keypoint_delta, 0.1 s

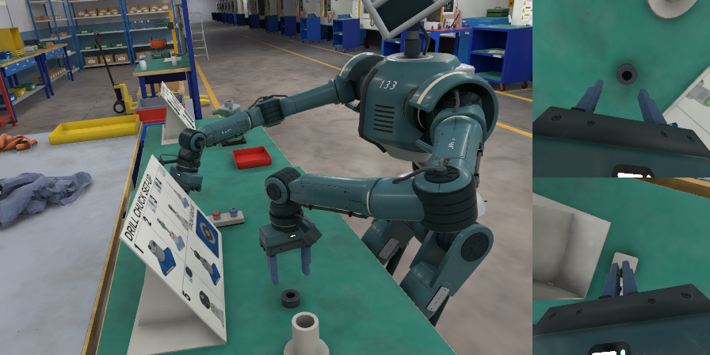R -293 539 1078, -28 93 -22, -65 -2 76, 7. L 14 541 745, 1 100 0, -94 1 -35, 63. Base. Camera 1406, -3 39 92, 100 7 0

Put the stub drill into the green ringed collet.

R510471497496500505504500495 L500500500 B500500500
